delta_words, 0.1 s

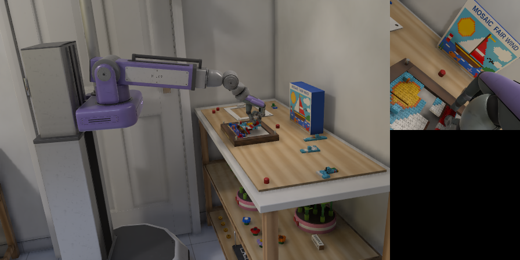R 232 508 1538, 1 100 0, 99 -1 17, 0, tips 15 40 122, 16 64 122, 6 34 80, -8 30 71, -17 31 63. Base. Camera 582, -3 33 95, 100 8 0

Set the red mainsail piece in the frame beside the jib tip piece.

R left 3 down 10 away 4 tipaway 0t500504499i500496499m500499499r500500499l501500501 B500500500
